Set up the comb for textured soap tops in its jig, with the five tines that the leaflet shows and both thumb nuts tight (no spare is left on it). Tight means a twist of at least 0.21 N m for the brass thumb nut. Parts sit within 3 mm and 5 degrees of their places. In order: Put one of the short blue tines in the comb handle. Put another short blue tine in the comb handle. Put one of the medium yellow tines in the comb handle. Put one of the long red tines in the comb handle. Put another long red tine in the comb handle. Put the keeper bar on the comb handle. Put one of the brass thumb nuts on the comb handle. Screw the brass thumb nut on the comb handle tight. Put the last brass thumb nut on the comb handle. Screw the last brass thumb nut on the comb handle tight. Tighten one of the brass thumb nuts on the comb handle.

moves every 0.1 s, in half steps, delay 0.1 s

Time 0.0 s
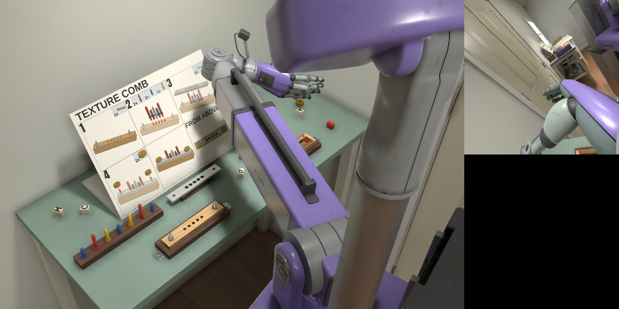C543 R548684528577518560560510420093t515490622i521603619m504605623r487605619l472601598e501676496

hold
B497499500
B488495500
R504498499 B476490500
R508498498 B465485500
B456482501
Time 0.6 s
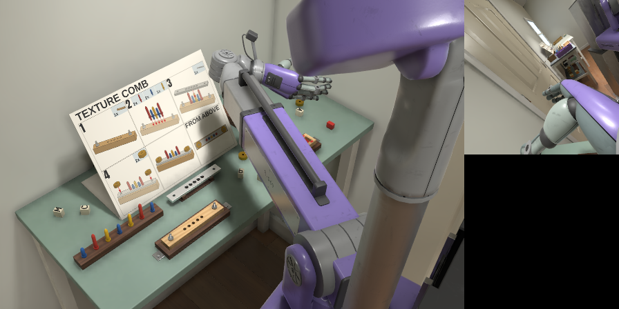C543 R560684525578518560560510420093t515490622i521603619m504605623r487605619l472601598e511676494

B449479501
B444477500
B441475500
B441475501
B442476501
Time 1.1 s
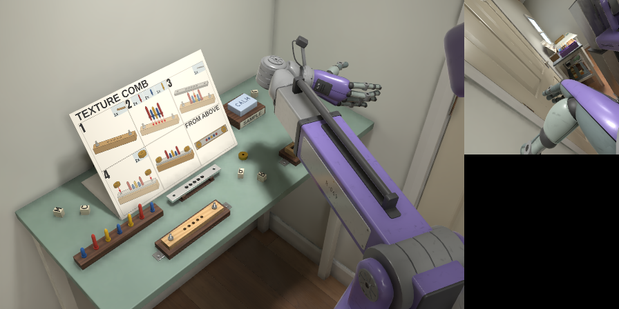C543 R588684519577518561560510421093t515490622i521603619m504605623r487605619l472601598e541676487

B447479500
B455482500
B465485500
B476489500
B488495500
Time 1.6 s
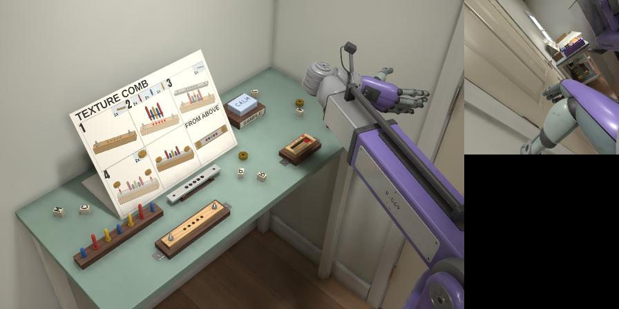C543 R611684513577519561560510421093t515490622i521603619m504605623r487605619l472601598e564676481

hold
hold
hold
hold
hold
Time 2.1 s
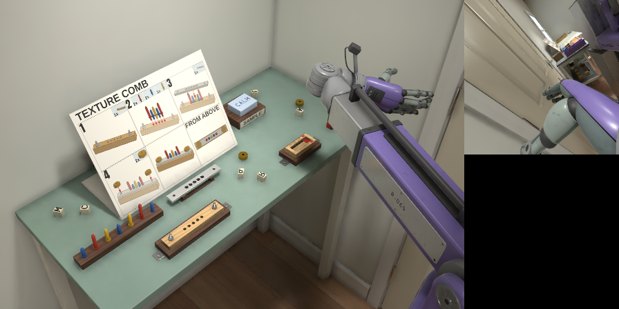C543 R611684513577518561560510421093t515490622i521603619m504605623r487605619l472601598e565676481

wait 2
Ri499500500m500491501r500497501
Ri497500500m500472498r500478503l501490505
Ri495500500m501447483r501450493l503466506
Rm502445468r503435467l507443491
Rm502463468r503454460l508447472
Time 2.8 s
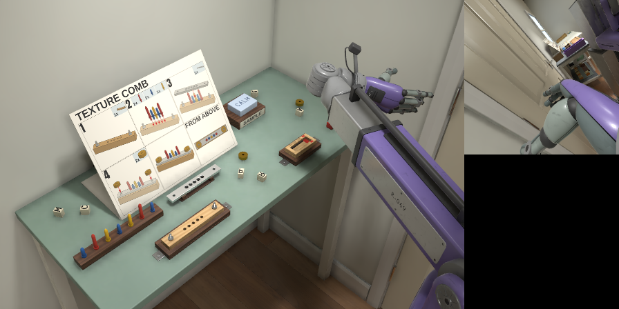C543 R611684513577518561560510421078t515490622i517603619m505562615r488566619l474577606e564676481

Ri499500500r502478468l506468470
Rm501496491r501495489l503489482
Rm500499497r501499497l502498495
R497498503500498500500t500503500i500498501r501499496l502498494
R482494519503488497500t500506500i499495502l502499495
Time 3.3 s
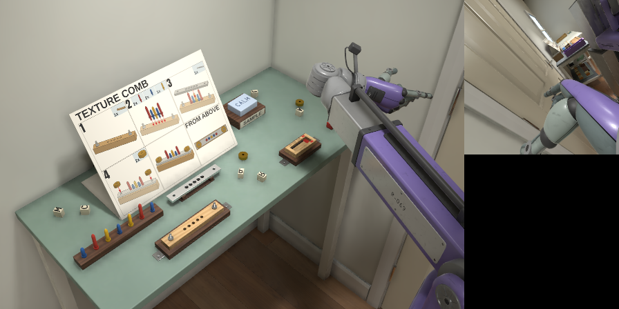C543 R611684513577518561560510421065t515490622i516603619m506537587r491532582l480534575e564676481

R466490538507476496500t500509500i499492502
R445484558509464494500t500510500i500491502
R431480570511456493500t500510500i500490502
R418474573513452488500t500511500
R414470568513452488500t500510500i500495501
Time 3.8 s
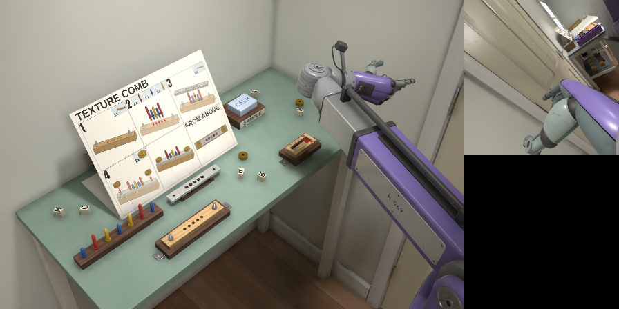C543 R599680526560511579578512439044t515504622i515590622m506537587r492531578l482533571e556676480

R407468564513452486500t500508500i500494501
R403466556513452486500t500506500i500492501
R399466549514452484500t500505500i500490501
R398466543514452484500t500505500i500489500
R394466536512454482500t500505500i500491500
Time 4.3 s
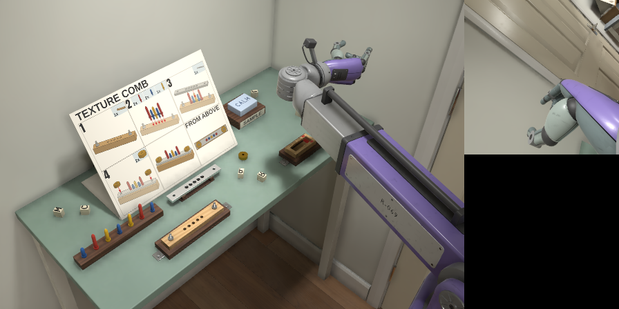C543 R575672541527496596596506474027t515516622i515579623m506536587r492531578l482533571e546677478

R392468530510456483500t500505500
R390470523509456481500t500506500i500494500
R389470517509456481500t500506500i500494500
R387472509509458481500t500503500
R386474505509458481500t500505500
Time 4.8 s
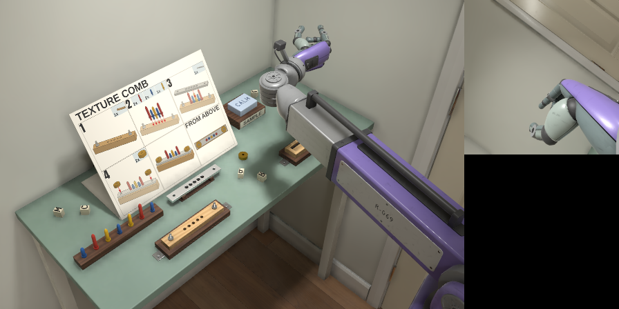C543 R546664547490487599599492509013t515524622i516568623m506536587r492531578l482533571e537677475

R386480499509458481500t500501500i500498500
R384482493507460480500t500507498i500492499m500499499r500500499l501500499
R385484487507460480500t500502500i499500500m500500499r499500500l501500500
R383488481507460478500t500502500i500502500m501500500
R386492476507462478500m500500501l500500501
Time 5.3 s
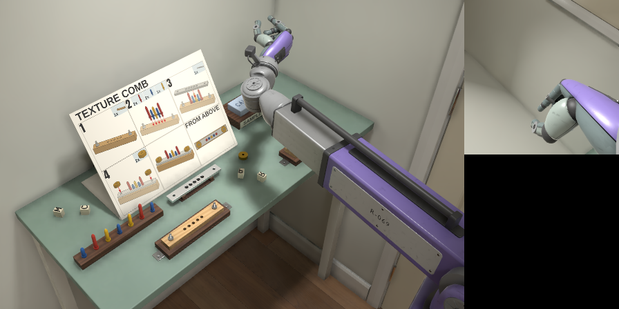C543 R517660546457485589589475539006t515529622i516563622m506536586r491531578l482532570e529678471

R385496470504462476500
R388500467504462476500
R391504462504462476500
R392508458504462474500
R392514452503464472500
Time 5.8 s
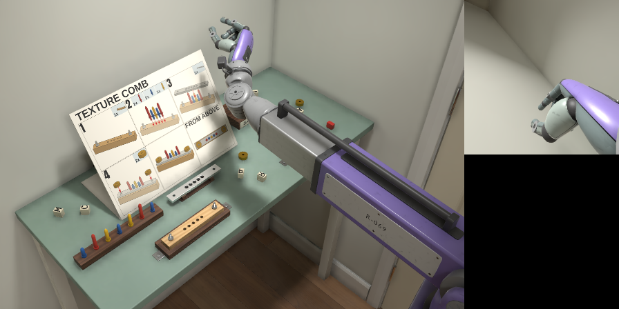C543 R485660537428495569564456563007t515529622i516566622m506536587r491531578l481532571e521679467

R395518447503464472500
R399522446503466470500
R404526440502466468500
R405532438500466469500
R411538435500466467500
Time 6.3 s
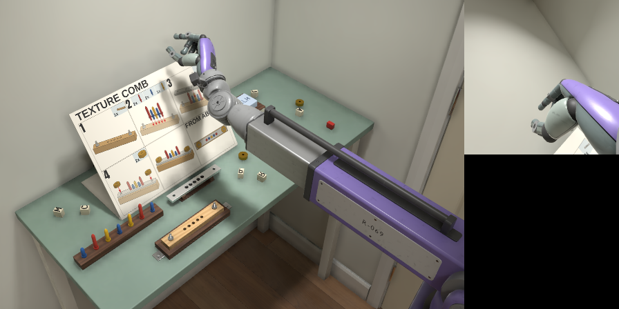C543 R462666524414511549535444575007t515529622i516566622m506536587r491531578l481532571e514680462

R414544432501468465500
R419548428501468463500
R425554427501470463500
R431560425500470461500
R436564422499472457500
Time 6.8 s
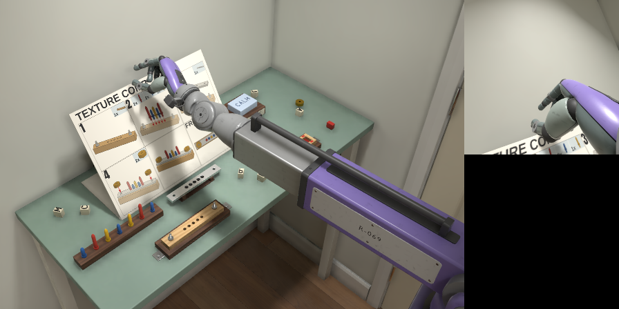C543 R441680507411537527498438579007t515529622i516566622m506536587r491531578l481532571e506681456

R444568420500472452500
R452574420499474451500
R463580421501478448500
R473586422502478446500
R487588427503482441500
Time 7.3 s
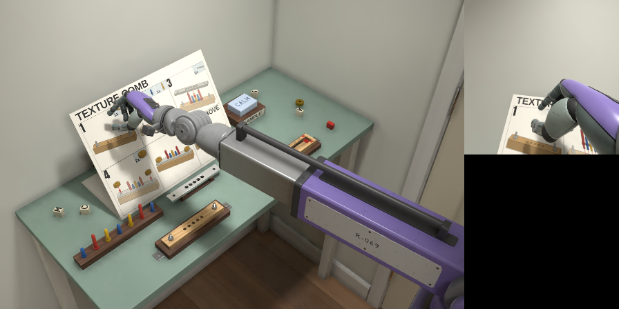C543 R429702485432573509455449573007t515529622i516566622m506536587r491531578l481532571e498681448

R500592430504484435500
R514588436507490432500
R528582443510494429500
R544570453514500428500
R555556465517504429500
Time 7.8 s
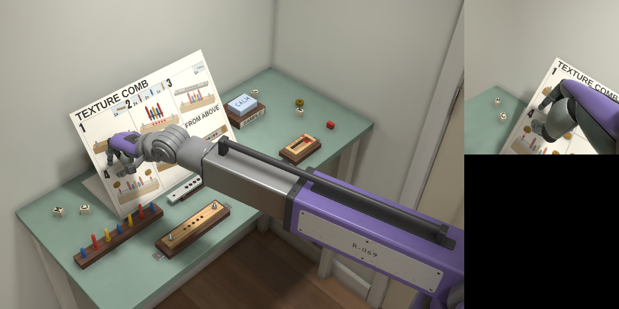C543 R433722471475596511430474566007t515529622i516566622m506536587r491531578l481532571e489681436

R561538474520510435500
R557522481521512445500
R537508490514508465500
hold
R504498501
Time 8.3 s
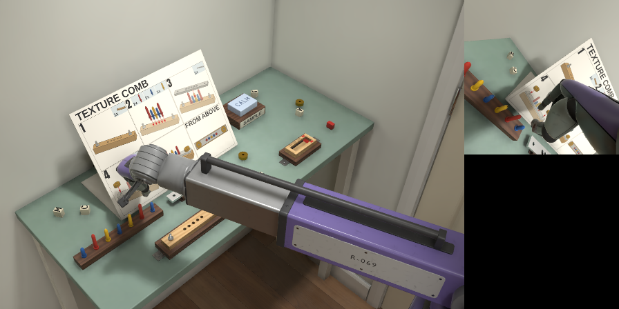C543 R446730467518595525428496569007t515529622i516566622m506536587r491531578l481532571e483682427

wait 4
R504498499
hold
hold
hold
R514498498504504491500
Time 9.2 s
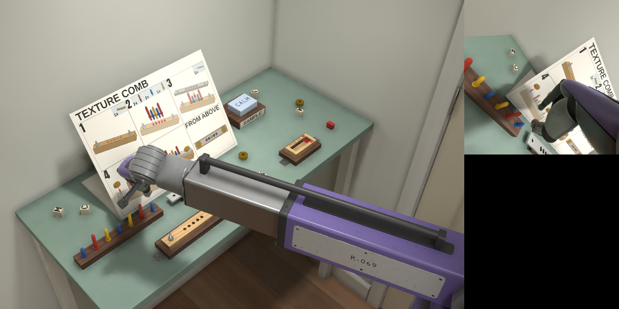C543 R446730467519595524428496569007t515529622i516566622m506536587r491531578l481532571e483682427

R524500498508506481500
R522500498508504483500
R512498499504502493500
hold
hold
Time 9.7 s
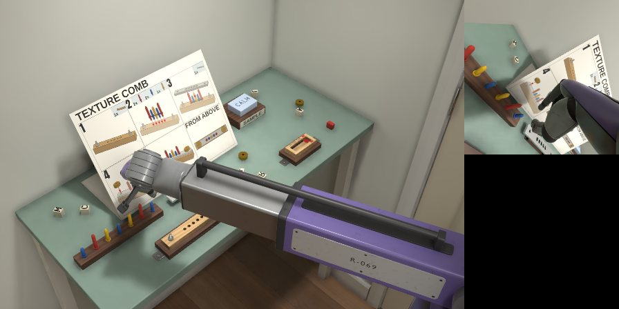C543 R450730466528592528430500571007t515529622i516566622m506536587r491531578l481532571e481682425

hold
R505520505
R506542509
R506558509
R503558505
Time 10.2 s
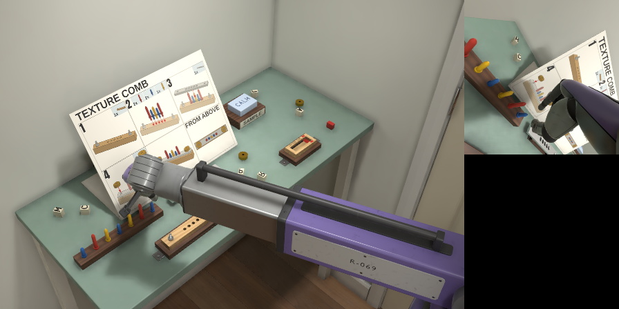C543 R450737467528592528430500571007t515529622i516566622m506536587r491531578l481532571e482688426

R502554501
R502544499
R502526499498500501500
hold
R504500501
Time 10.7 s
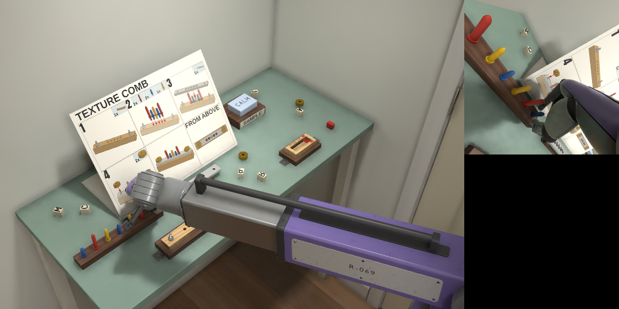C543 R450747467528592527430500571007t515529622i516566622m506536587r491531578l481532571e481696426

R504498501500500500500
hold
Rt500504500i500501500
Rt500505500i499500500
Rt500505500
Rt500505500
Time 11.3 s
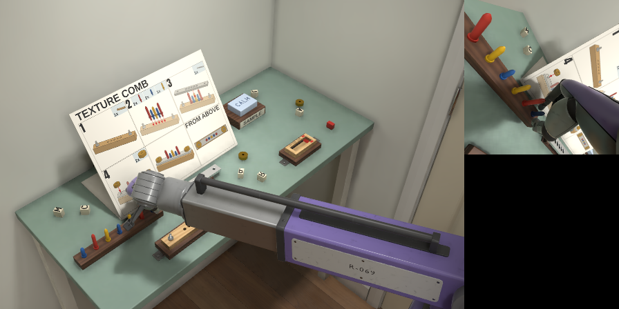C543 R451747468528592527430500571003t515533622i515566622m506536587r491531578l481532571e482696426

Ri500499500
Rt499504500
Rt499504500i500498500
Rt500504500
Rt500504500i500498500
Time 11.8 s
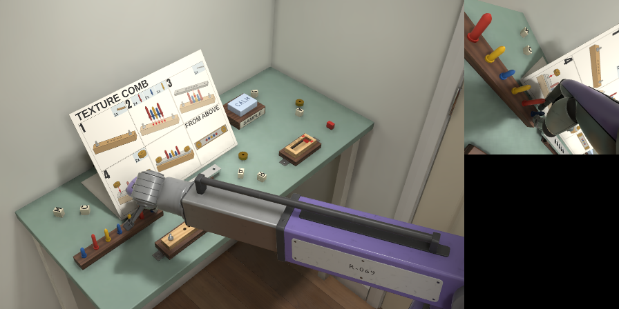C543 R451747468528592527430500571000t515538622i515564623m506536587r491531578l481532571e482696426

Rt500505500i501496500
Ri501495499
Ri501495499
Rt500504498i500499500
Rt501510496i500496499m500498496r501500497l501500498
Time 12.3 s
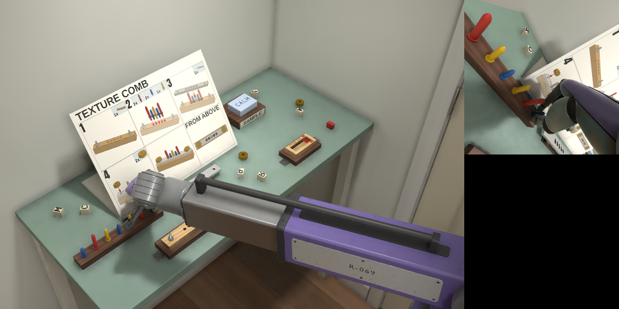C543 R451747468528592527430500571000t515539624i516560622m506537588r491531578l481532571e482696426

Ri501495499r501499496l502499496
Ri501494499m500498496r500499496
Rm501498496r500499496l502499496
Rt500508497m501498496r500499496l501499496
Rt500509497m500498496r500499496l501499496
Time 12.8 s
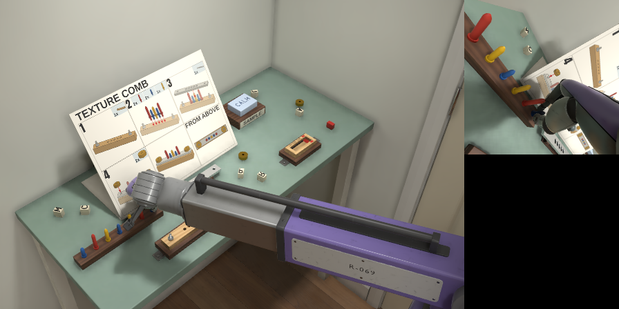C543 R451747468528592527430500571000t516540623i516560622m506536585r492530574l483531565e482696426

R502496499m500498496r500499496l501500497
R502484499m500498496r500499496
R500468500
R502454499m500498496r500500497l500500499
R504444499
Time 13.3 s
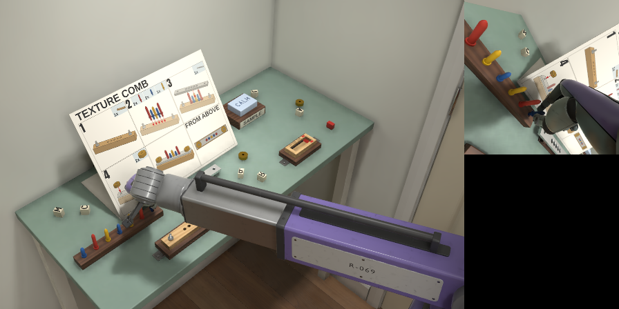C543 R450742467528592527430500571000t516540623i516560622m506536583r492529569l483531561e481692426

R513432495
R528428487m501499496r500501498
R556444469
R582472452
R595494444m500499496r500500498
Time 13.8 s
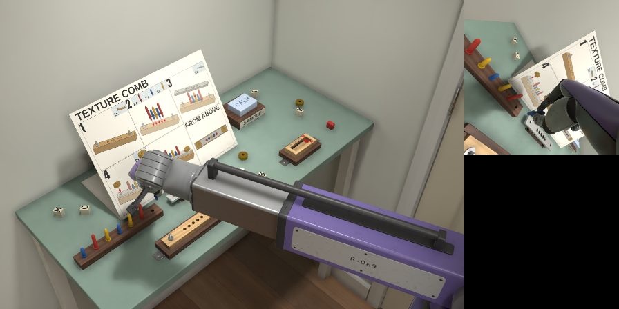C543 R460729462528592527430500571000t516541623i516560622m507535581r492529567l483530560e491681421

R590504448
R570522461
R547538473i500494499m500499496
R526548487
R511544495
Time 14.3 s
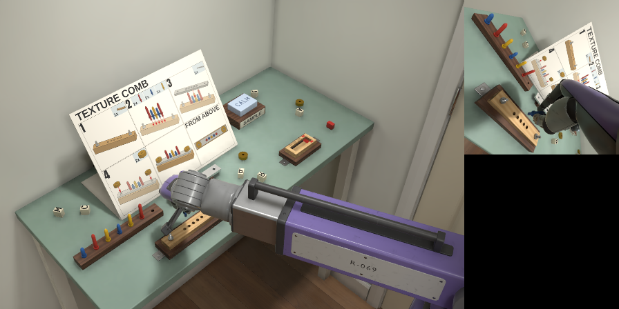C543 R475735453528592527430500571000t515541623i516560622m506535577r492529567l483530560e506686412

R504528499m500498497
hold
hold
hold
R502502501
R504506501
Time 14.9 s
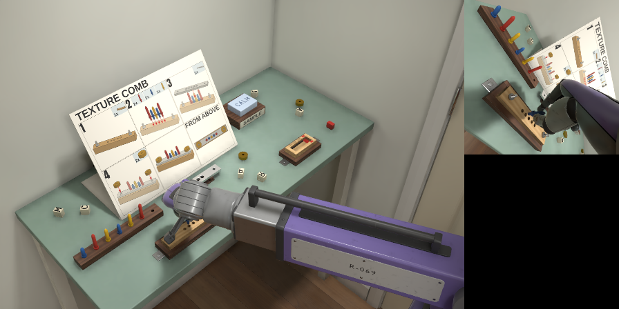C543 R475739453528592527430500571000t515541623i516560622m506533575r492529567l483530560e506689412

R504508501
R504506499
R502506499
R502508499
hold
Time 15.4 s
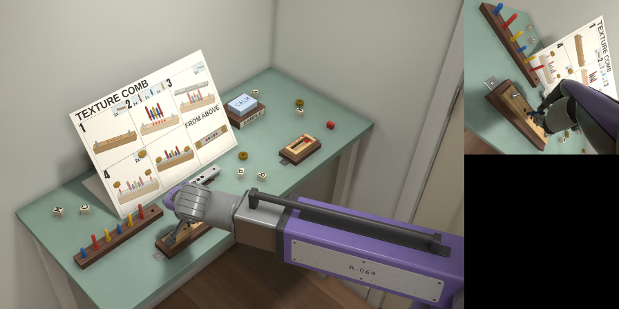C543 R475741453528592527430500571000t515541623i516560622m506533575r492529567l483530560e506691412

R502502501
hold
hold
R502502499
R502504499
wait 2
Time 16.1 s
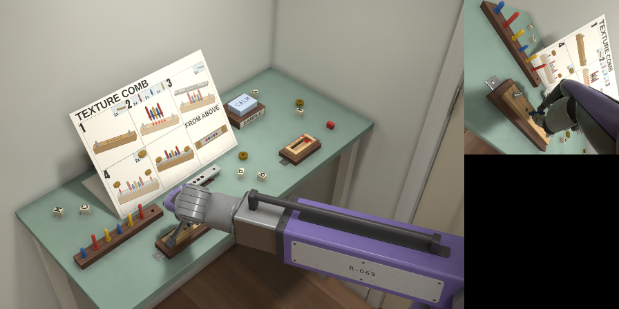C543 R475742453528592527430500571000t515541623i516560622m506533575r492529567l483530560e506692412

hold
R502506501
R502514501
hold
hold
hold
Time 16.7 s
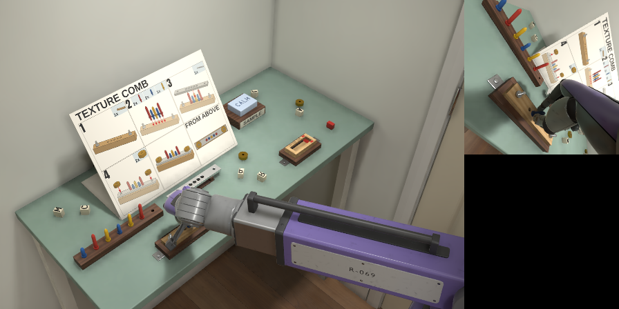C543 R475744453528592527430500571000t515541623i516560622m506533575r492529567l483530560e506694412

R500500500t500504498i500497499r500500499
Rt499500500i500499500m501500500r500500501
Rt500499500i500501500m500500501r499500500
Rm499500500r500500499
Rt501499500i500501500m499500500r500500499
Rt500499500i499502500
Rt500495500i499505501m501500500r499500500
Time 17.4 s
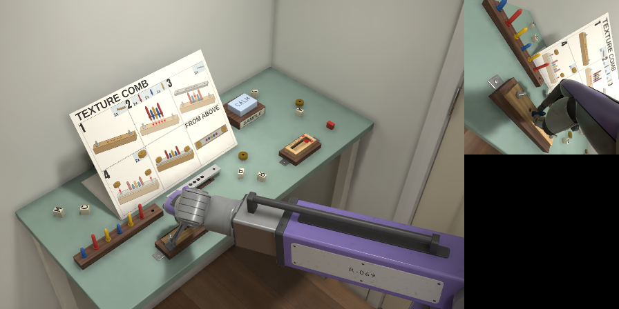C543 R475744453528592527430500571000t515538623i516562622m506533575r492529568l483530560e506694412

Rt500490499i499508501m501500505r500500503l500500504
R502498501t500492499i499505500m500501506r499501507l500499505
Ri500501500m500501506r499501507l500501507
Rm500501505r499502506l500502505
Ri500499500m500501504r500501503l500502504
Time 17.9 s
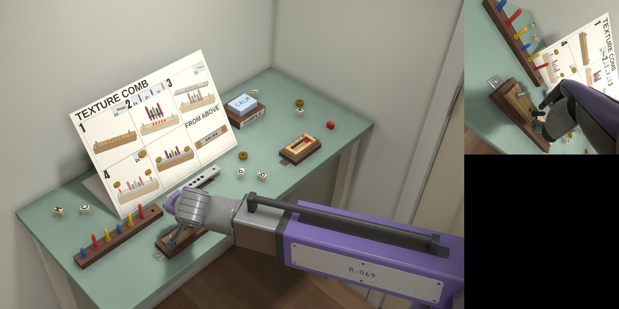C543 R475744453528592527430500571006t515529622i515567623m506534583r491531576l482531567e506694412

R502486499i500499500m500501503r500501502
R502466499m500501502l500501502
R496448499m500501502l500501502
R484440500
R456450497m500501501
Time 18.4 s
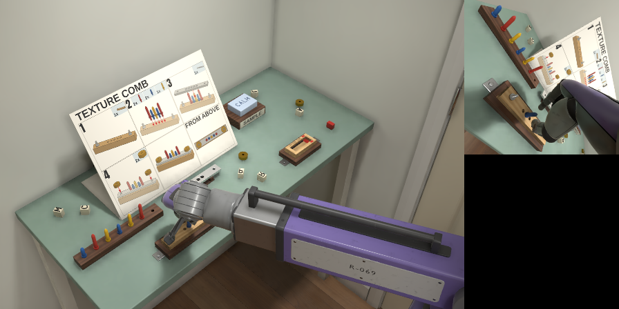C543 R474736453528592527430500571007t515529622i515566623m506536586r491532578l482532570e505687412

R422472495l500500501
R395492494
R382498492
R382498492
R386498491
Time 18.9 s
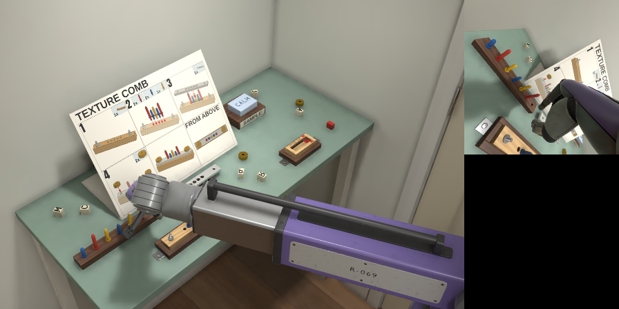C543 R449733451528592527430501571007t515529622i515566623m506536587r491532578l482532570e481684412

R401506493
R426518494
R456534497
R481546499
R496552501
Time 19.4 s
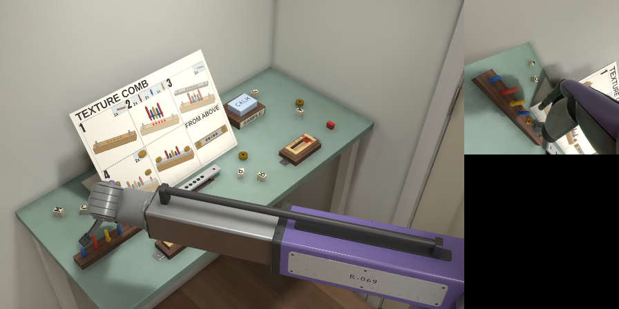C543 R432739449528592527430501571007t515529622i515566623m506536587r491532578l482532570e464690412

R502548499
R504536501
hold
R504504501
hold
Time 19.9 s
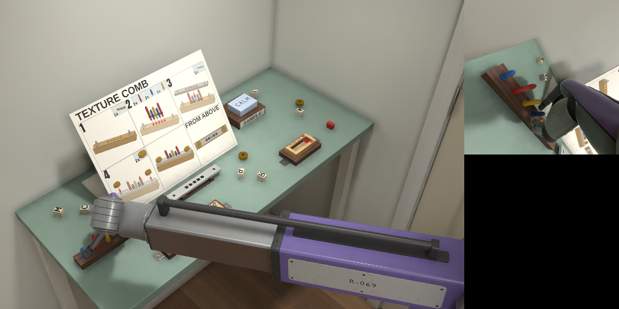C543 R432747449528592527430500571007t515529622i515566623m506536587r491532578l482532570e465696412

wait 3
R502496501
hold
R502496501
R502496501
hold
hold
Rt500502500
Rt500505500i500497500
hold
Rt500504500i500497500
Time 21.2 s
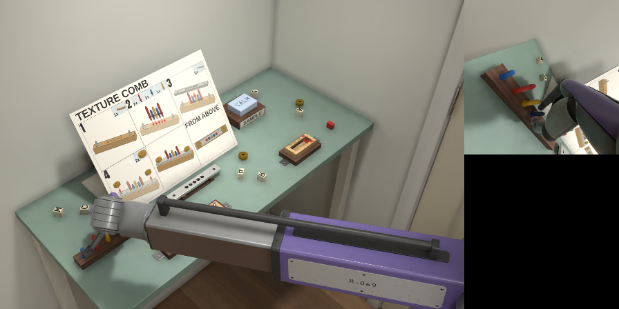C543 R432746450528592527430500571002t515533622i515564622m506536587r491532578l482532570e465696412

Rt500504500i501496499
Rt500504500i501495499
Rt500504500i500499500
Rt500504500i499504501
Rt500504500i499503501
